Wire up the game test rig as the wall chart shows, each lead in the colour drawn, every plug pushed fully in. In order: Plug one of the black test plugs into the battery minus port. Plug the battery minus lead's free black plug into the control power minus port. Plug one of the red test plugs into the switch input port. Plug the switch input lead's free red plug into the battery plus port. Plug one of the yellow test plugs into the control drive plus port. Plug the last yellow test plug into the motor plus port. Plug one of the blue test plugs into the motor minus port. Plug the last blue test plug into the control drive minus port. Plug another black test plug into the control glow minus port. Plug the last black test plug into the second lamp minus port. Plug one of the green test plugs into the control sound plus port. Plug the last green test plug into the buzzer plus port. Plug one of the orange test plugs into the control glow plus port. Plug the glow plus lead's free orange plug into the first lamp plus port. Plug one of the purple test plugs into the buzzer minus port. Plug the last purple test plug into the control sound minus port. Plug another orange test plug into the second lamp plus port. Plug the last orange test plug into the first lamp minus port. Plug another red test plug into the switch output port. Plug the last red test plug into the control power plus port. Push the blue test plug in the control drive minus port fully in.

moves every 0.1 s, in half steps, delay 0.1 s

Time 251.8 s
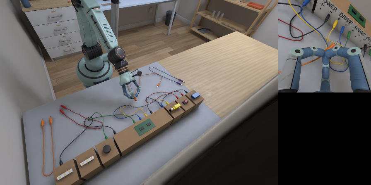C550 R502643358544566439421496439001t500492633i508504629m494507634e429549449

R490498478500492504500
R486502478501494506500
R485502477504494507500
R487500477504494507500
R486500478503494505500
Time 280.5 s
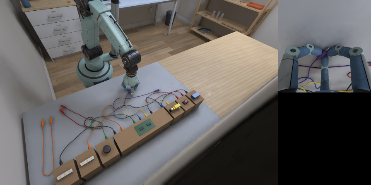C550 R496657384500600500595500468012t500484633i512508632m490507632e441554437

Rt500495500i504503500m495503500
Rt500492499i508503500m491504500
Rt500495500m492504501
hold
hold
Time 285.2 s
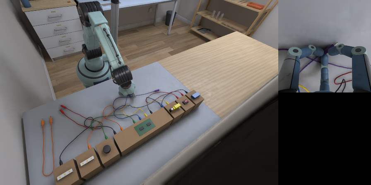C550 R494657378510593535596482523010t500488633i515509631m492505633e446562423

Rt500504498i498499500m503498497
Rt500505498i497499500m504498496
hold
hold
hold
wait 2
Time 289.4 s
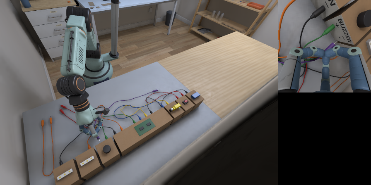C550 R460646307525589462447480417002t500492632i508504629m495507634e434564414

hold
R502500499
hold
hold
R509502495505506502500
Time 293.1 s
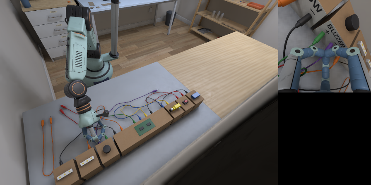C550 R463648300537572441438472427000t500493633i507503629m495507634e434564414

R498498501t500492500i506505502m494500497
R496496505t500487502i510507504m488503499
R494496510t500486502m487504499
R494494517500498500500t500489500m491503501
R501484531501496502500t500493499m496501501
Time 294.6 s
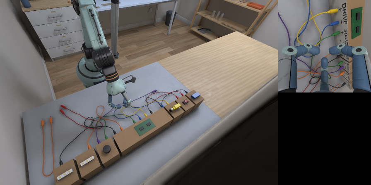C550 R492634341532588465482469407024t500480632i517510633m482510633e435553438

R580478577513464516500
R581480576512464514500
R581482576514464513500
R582482578513466511500
R580484574514468508500
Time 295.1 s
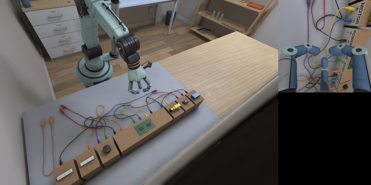C550 R513628363527595484517479404024t500480632i517510633m482510633e439554437

R573488569512472505500
R564490561509478504500
R549492546505486502500
R535496531504494500500
R518498515
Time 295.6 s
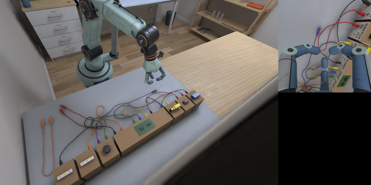C550 R530625379524597496536487408024t500480632i517510633m482510633e447557435

hold
hold
hold
R490518499501488497500
R482536496502474495500
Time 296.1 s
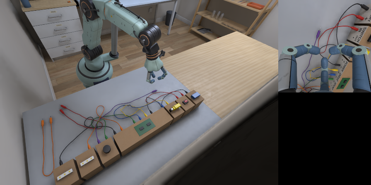C550 R530626380525597498539488409024t500480632i517510633m482510633e447557435

R478552494505454488500
R482560496506436483500
R486558496504436479500
R491554496503444477500
R497546499500462484500
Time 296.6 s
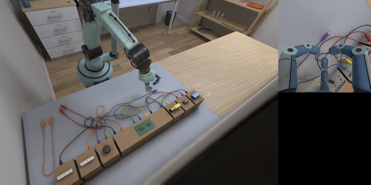C550 R526640379536592516574483435024t500480632i517510633m482510633e446558431

R501538502500480491500
R502520503
R500506500500498500500
R500500500
hold
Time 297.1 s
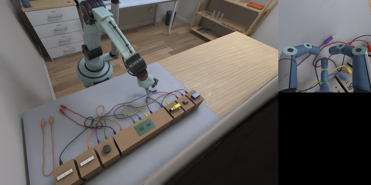C550 R527646380539590521581478446024t500480632i517510633m482510633e448560428

R501498502t500497500i503502500m497502500
R513492507500504504500
R527486512500510509500
R534494515498522522500
R533504514495534532500
R532512512492540539500
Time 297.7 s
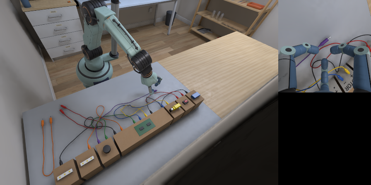C550 R532645382530594516576487436031t500477632i520512633m479512633e452562428

R529516511490544540500
R524522510489542534500
R518524508488536527500
R512526505492524518500
R506528503496510509500
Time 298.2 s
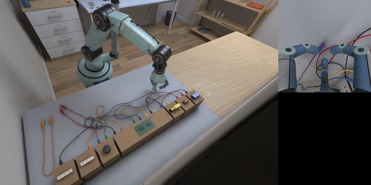C550 R537649384504600502553500415031t500477632i520512633m479512633e463567428

R501530502
R500528500
R500524500
R500518500
R500512500
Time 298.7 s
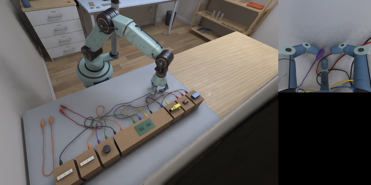C550 R538657384500600500549500413031t500477632i520512633m479512633e466570427

R500508500500502500500
Rm500500501
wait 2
Ri501500500m500500502
Rt500505500i496497500m503498502
R501504502
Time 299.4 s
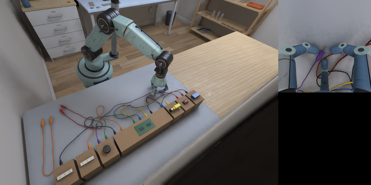C550 R538658384500600500548500412030t500477632i520512633m480512631e466570427

Ri496498500m499501501
Rt500503500i495498500
Rt500503500i495498500
R501504502t500503500i495497500
Rt500504500i495497500
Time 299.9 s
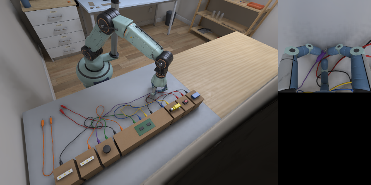C550 R538658384500600500548500412021t500483632i513508633m480512631e466570427

Rt500504500i496497500
Rt500504500i495497500
Rt500500499i498498498m501499500
Rt500503498i495497496m505497499
Ri495496496
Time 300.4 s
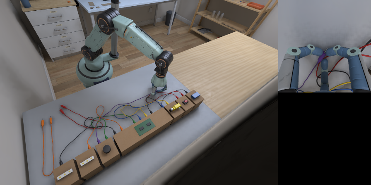C550 R538658384500600500548500412016t500486632i509506632m480511631e466570427

hold
Rt500503498
hold
hold
hold
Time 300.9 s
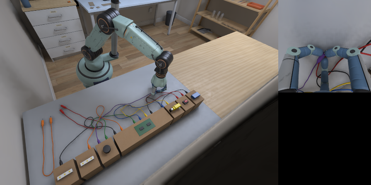C550 R538658384500600500548500412012t500487632i507506632m483510631e466570427

R500498500
R502492499
R502488487
R503488473
R506492465t500502499i499498499
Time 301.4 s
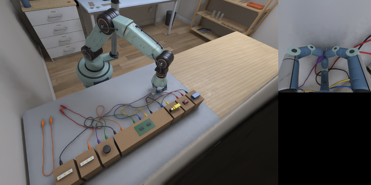C550 R538656382500600500548500412010t500487632i506505631m484510631e467571426

R506498465
R504504466
R506510469
R504510479
R501508493
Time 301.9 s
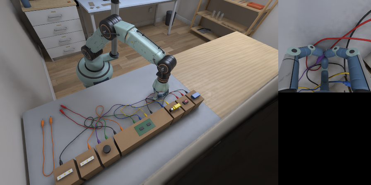C550 R539657374500600500548500412010t500487632i506505632m484510631e469575422

hold
hold
hold
Rt500501500i500499500m499500501
Rt500496500i506502500m498501501
Rt500491502i512505501m496502502
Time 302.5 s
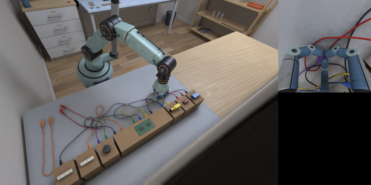C550 R539657373500600500548500412011t500487632i506505632m484510631e470576421

Rt500490502i513506501
Rt500493500i510505501
Rm498501500
R500502500m497501500
Rm497501501
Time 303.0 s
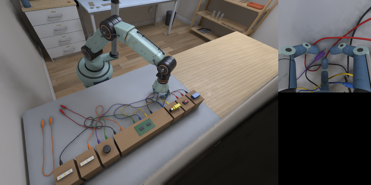C550 R539657373500600500548500412029t500477632i519511632m481511632e470576421

Ri502501501
R500500500
R500498500i503501501
hold
R500492500i501501500m498501501
R500482500i499500500
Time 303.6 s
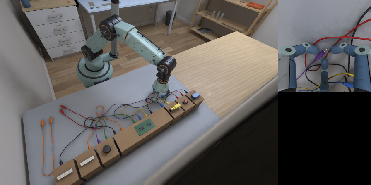C550 R539657373500600500548500412032t500476632i521512633m479512633e470576422

R495476498502492492500m501500500
R484478493505478481500
R474480490506468474500
R473482488507466471500
R473482488507466471500
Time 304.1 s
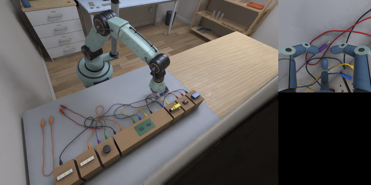C550 R536651372514599505562495422032t500476632i520512633m479512633e463570422

R473482488507466471500
R473482488508466470500
R475484489508466470500
R481488490505474476500
R490494494503486489500
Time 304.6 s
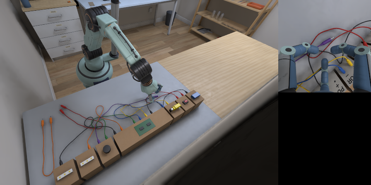C550 R530647369537591519580480443031t500476632i520512633m480512633e453566421

hold
R501500502500500500500
hold
hold
R508524510496520509500t500501500i498498499m503498499
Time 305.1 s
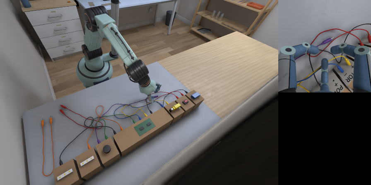C550 R529646369539590521581478446031t500476632i520512633m480512633e452566421

R515546519494536517500t500507497i491494495m510494494
R516544516495526512500t500502499i497498498m504498498
R511534508497510504500t500508496i490495494m510494494
R508526502t500500501i499500501m500500501
R506518503t500504499i494497498m506496498
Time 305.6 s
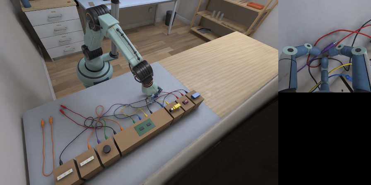C550 R532656372534593512572482433013t500483630i512507628m489507628e454566423

R504512503t500497503i506503504m494503504
R503506501i506503504m494504504
Rt500496503i507504505m492505505
Rt500496503i506504505m493504504
Ri506503504m494503503
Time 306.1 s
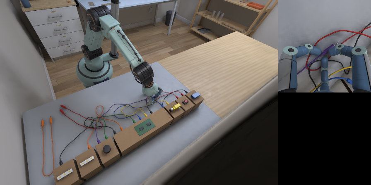C550 R533657372535593512572482433020t500482631i516509631m485509631e455566422

Rt500496502i505503504m494503503
Rt500496502
Rt500503502i498499502m501499502
Rt500504501i496498501m503498501
Rt500505500i495497500m504497500
R500510500t500505499i494497499m505497499
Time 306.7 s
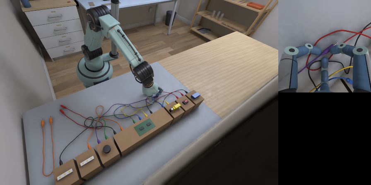C550 R533656372535593512572482433022t500483633i519511634m484510633e455566422

Rm505497499
Rt500504500i495497499m505497500
Rt500504500
Rt500504500m504498500
Rt500499500m505497500
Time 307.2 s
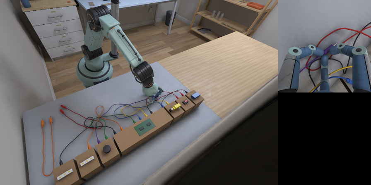C550 R533657372535593512572481433011t500489633i516510632m491505633e455566422

Rt500501499i499499500m501499499
Rt500503498i497498499m504497497
Rt500505498i496498499m504497496
Rt500504498i496498499
hold
hold
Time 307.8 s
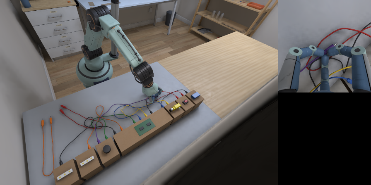C550 R533657372535593512572482433007t500490632i513507630m492506633e455566422

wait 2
R500504500
R500498500
R501490502
R501480502i500500501
R500470500i501500501m503497497
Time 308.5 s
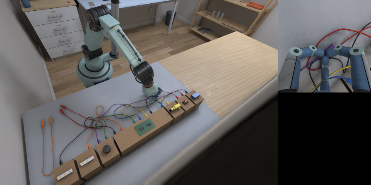C550 R533656372534593512572482433006t500490632i511507630m493506633e454566423

R500466500t500503499
R500464500
R500466500
R502480499
R500494500
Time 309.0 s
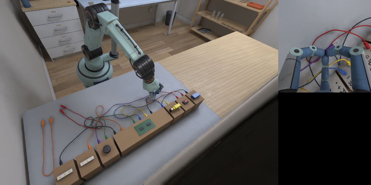C550 R533647372534593512572482433006t500491633i512507630m492506633e453564424

hold
hold
R484480495499508503500t500504497i498499499m506495495
R464460485500518504500i497499499m506494495
R440456467500536504500
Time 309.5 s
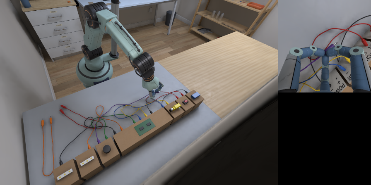C550 R529642371534594510568483429005t500491632i511506630m493506633e450562426

R422468447499556507500
R417482437499568507500t500505497m507494494
R419492433498574505500t500506496i499499499m508493493
R422500429497576502500i498498499m509492492
R426506429496576497500t500506495
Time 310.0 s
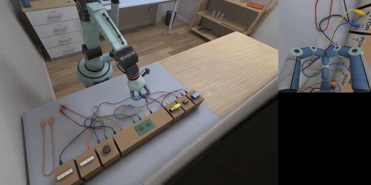C550 R510638356530595492521485404004t500491633i509506629m493507633e443558430

R428514424494576494500
R435520420493572492500
R450526423494562490500i500501501m508491492
R466528430494548490500
R485526444494530494500
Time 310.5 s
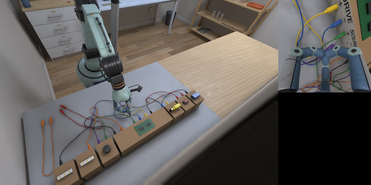C550 R493643335524592470458483411002t500491632i508504628m493507633e440558428

R499522462496514497500t500507496i498499499m509492492
R505516481497506499500t500506497i499500500m508493494
Rt500505497i500500501m507493495
hold
hold
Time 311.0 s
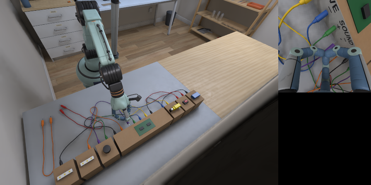C550 R492647328523591466448482416002t500492633i508504629m494507634e442561423

R506500494498500501500t500506497i499500500
R511500487496502500500
R508504486496502500500
R501506490
R496508493t500506496m508492493
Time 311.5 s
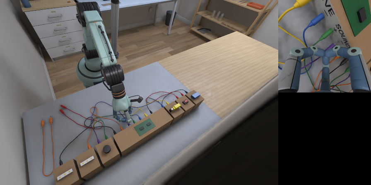C550 R494647325522590464448479417002t500492633i508505629m494507634e443561422

R496508493
R496508493
R499506494
R502502495
R506498494
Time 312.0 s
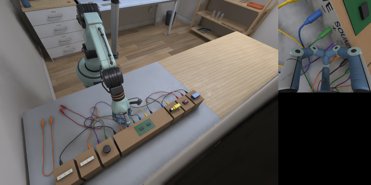C550 R493649324522590464448479417002t500492633i508505629m494508634e443563420

R508496493
R508496493t500507496i498499499
R506498494t500507495i497498498m509491491
Rt500508495i496498498m510490491
hold
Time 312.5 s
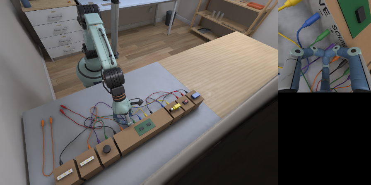C550 R494648323522591464448479417002t500492633i508504629m494507634e444563419

hold
R504500495489500492500t500513491i491495493m516487485
R506500494479500487500t500518485i485492486m522484476
R505498493475500484500i485492486m523483475
R507500492477500483500i485492486
R510500490474500482500
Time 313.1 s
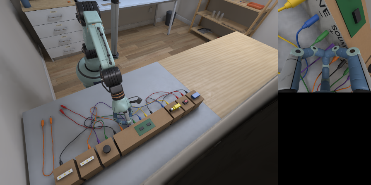C550 R495648322530582452445473421000t500493633i506504629m494507634e442560424

R509500488475500484500
R506498490483500491500
R507498487
R506498490
R503498494
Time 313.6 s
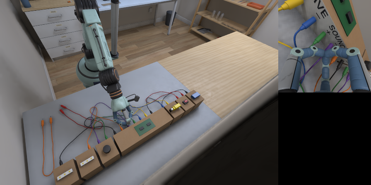C550 R495648321536572441443468425000t500493633i506503629m494507634e441559426

hold
hold
R501498497m523484476
R500498500t500511490i491495491m516488483
R499498503t500498497i502501499m501496493
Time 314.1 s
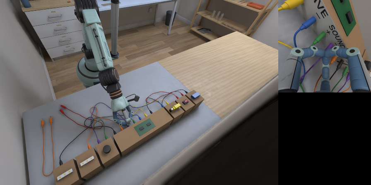C550 R495648321537572441443468425000t500493633i507503629m494507634e440558426

R498496505t500488501i510506503m490502498
R494496510t500486502i510507504m488503499
R487492514500498500500t500487501m488504501
R470486517499492507500t500492499m494502501
R450482517500484516500t500497499m498501501
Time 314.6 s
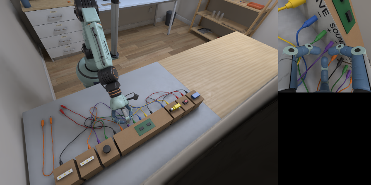C550 R494647323537572441443467424022t500480633i516509632m484509632e439557428

R432480510499468531500t500502500
R421484503499452547500m501500500
R418490497499444551500t500503500m501500500
R421492494500440550500
R427494493503438546500
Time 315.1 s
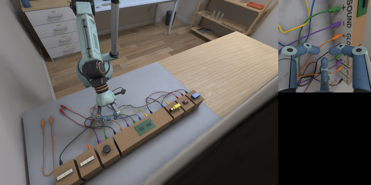C550 R473643326531583454491454412024t500480633i517510633m482510633e434555431

R429496492505436545500
R431498491506434543500
R433498491508434539500
R435498490509432536500
R436500492511430533500
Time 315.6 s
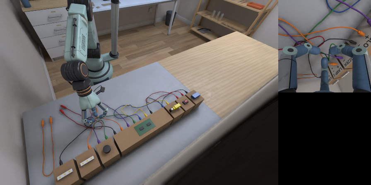C550 R454642324519595474560468427024t500480632i517510633m483510633e433558423

R436500492514430529500
R437500489515428526500
R437502489515428523500
R437502489518428520500
R435502490520426516500
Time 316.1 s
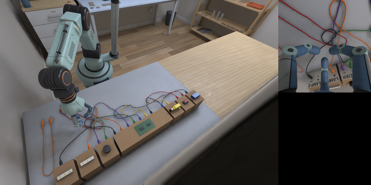C550 R439642323508599493596491473024t500480632i517510633m483510633e431564413

R435504490521428513500
R433504491522428511500
R430506489524428507500
R427508488527428503500
R425508489529430502500
